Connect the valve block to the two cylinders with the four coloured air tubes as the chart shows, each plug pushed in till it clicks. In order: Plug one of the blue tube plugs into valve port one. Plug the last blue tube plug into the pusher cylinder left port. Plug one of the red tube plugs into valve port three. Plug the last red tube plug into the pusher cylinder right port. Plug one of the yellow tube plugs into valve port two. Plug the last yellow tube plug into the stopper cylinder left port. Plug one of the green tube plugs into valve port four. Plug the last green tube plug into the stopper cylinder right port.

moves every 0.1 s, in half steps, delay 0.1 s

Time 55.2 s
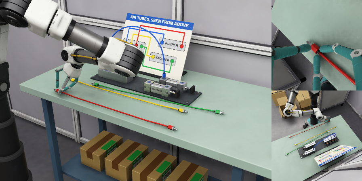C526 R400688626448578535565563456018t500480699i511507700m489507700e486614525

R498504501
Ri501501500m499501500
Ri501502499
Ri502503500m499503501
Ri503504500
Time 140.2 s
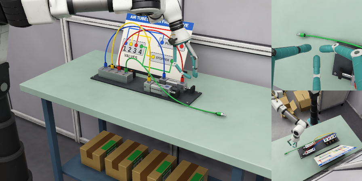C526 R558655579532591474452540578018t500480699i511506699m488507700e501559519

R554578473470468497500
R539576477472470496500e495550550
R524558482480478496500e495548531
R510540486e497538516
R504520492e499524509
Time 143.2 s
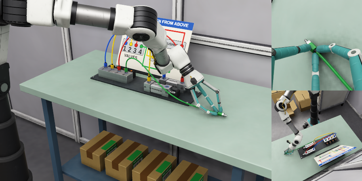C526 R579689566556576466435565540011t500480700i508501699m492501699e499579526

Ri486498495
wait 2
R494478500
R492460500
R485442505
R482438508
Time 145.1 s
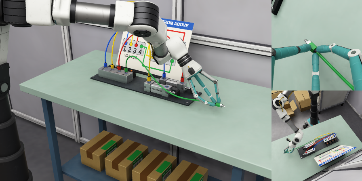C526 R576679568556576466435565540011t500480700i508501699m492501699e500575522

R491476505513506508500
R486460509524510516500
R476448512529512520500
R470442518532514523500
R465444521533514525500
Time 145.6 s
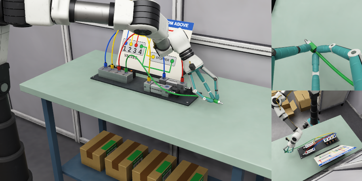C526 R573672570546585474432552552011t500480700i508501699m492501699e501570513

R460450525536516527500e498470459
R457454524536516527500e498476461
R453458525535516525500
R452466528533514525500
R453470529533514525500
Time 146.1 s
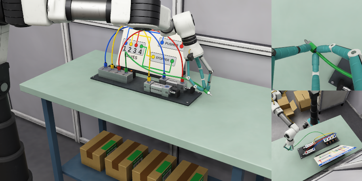C526 R564664577528596493432525569011t500480700i508501699m492501699e500565505

R451474530536516527500
R449478531536516527500
R449482531536516527500
R449486533535514525500
R450490534535514525500
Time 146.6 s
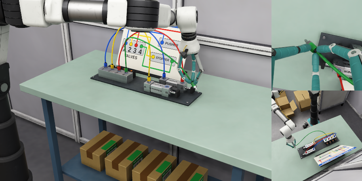C526 R551659586508598519440489579011t500480700i508501699m492501699e498564495

R450494534535514525500
R451496536536514527500
R451500538536516527500
R452504540533514525500
R454508542535514525500
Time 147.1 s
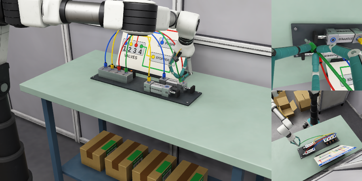C526 R540658596493589544455457578011t500480700i508501699m492501699e497565489

R456512541535514525500
R461516542536516527500
R466520538535516525500
R475522533533514525500
R482520524530512522500
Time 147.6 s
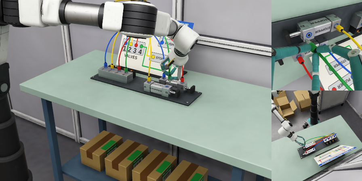C526 R532661606484574565472433569011t500480699i508501699m492502699e497566489

R490514516522510516500
R493508511513506508500
hold
hold
R496496499
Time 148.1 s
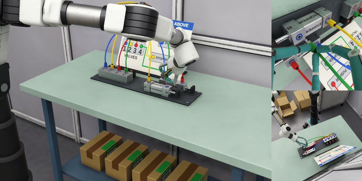C526 R530664611481561577485421559011t500480700i508501699m492502699e497569492

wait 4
R494496500
hold
hold
hold
R500498494
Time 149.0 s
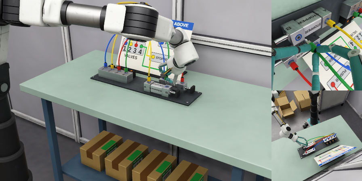C526 R529664611481561577485421559011t500480700i508501699m492502699e497569492

R503504491
R505508488
R503510491
R501508496e505502517
R497508499
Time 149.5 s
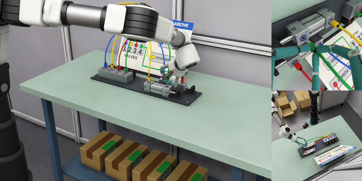C526 R531666609481561577485421559011t500480700i508501699m492502699e498570493

R496506501
R494506500497500499500
R490502501484500497500
R487498504470500492500
R488492508461500489500
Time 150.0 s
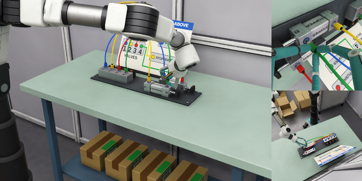C526 R530668609482565574484424563011t500480699i508502699m492502699e498569494

R493492511459500490500
R498494507470502492500
hold
R497498499495500497500
R497498497499500498500
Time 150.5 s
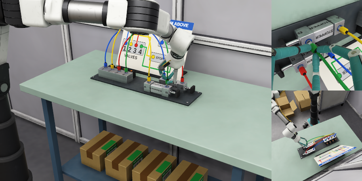C526 R530668610486580558480441578011t500480699i508502699m492502699e499566497

hold
R495500497
hold
hold
hold
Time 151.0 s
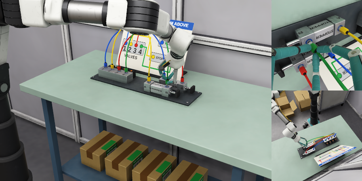C526 R530668610486580558480440578011t500480699i508502699m492502699e499566497

hold
R497502499
R497506499
R495512497
R495518497
R494522495
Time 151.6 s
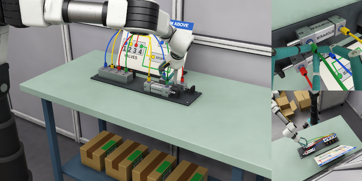C526 R530670610486580558480440578012t500480699i508504699m492504699e499566497

R496522495
R496526495i486494495m513494495
R496530495i486492495
R496530493i486493495m513493495
R495526491
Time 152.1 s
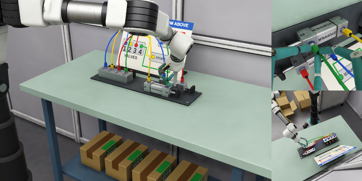C526 R530671610487579559480439577016t500480699i507509699m492508699e499567498

R497524490
R497522490
R497504499
R496494501
R497486503
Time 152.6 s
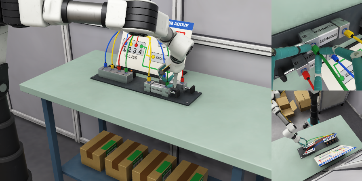C526 R530672609486580559480440577014t500480699i507507699m492507699e499567498

R497484503i486494495m514494495
Rm514496495
Ri486498496m513498496
hold
hold
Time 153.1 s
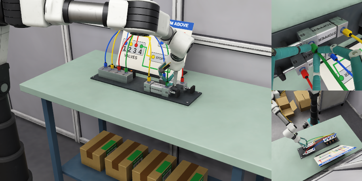C526 R530671609486580558480441578012t500480699i508504699m492504699e499567497

Ri507504499m493504499
Ri509505499m490506499
R496492499i508505498m491505498
Ri503502500m497501500
Ri497499501m503498501
Ri496498502m505498502
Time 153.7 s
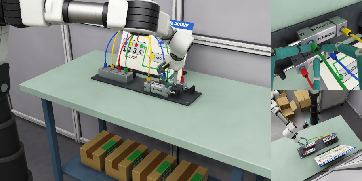C526 R530670609486580558480440578024t500480699i516509698m484509698e499567497

hold
hold
hold
hold
R498490488t500497500i507504500m492504500
R502480472t500492500i512507500m487507500
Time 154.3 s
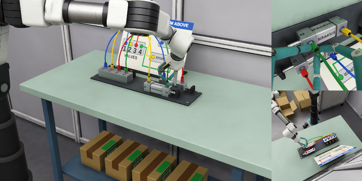C526 R530670609486580558480441578019t500480699i512507700m488507700e499567497

R504460444t500487500i516509500m484509500
R503444422t500487500i513508500m487508500
R499432404i508505500
R496428399
R489426399
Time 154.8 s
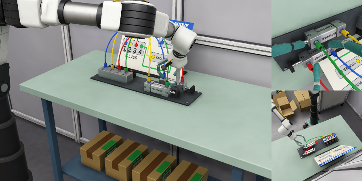C526 R532660595487580558480440578058t500464699i531518700m469518700e493565479

R485426400
R483430407
R483438419
R486452442e466506452
R488468462
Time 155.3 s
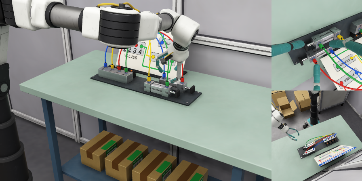C526 R529646575487580558480440578059t500464699i531518700m469518700e484564463

R492482482
hold
hold
hold
hold
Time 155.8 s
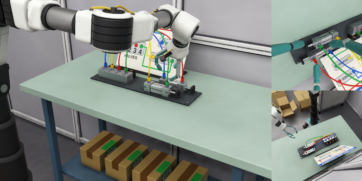C526 R528642570486580558480440578059t500464699i531518700m469518700e481565458

hold
R497498499
hold
hold
hold
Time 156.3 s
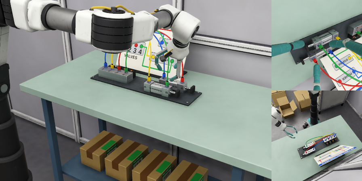C526 R529643570486580558480441578059t500464699i531518700m469518700e481565458

hold
hold
hold
hold
hold
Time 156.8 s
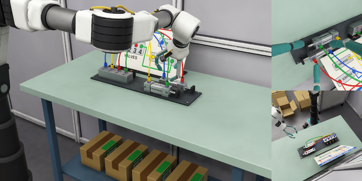C526 R529643570486580558480441578059t500464699i531518700m469518700e481565458

done
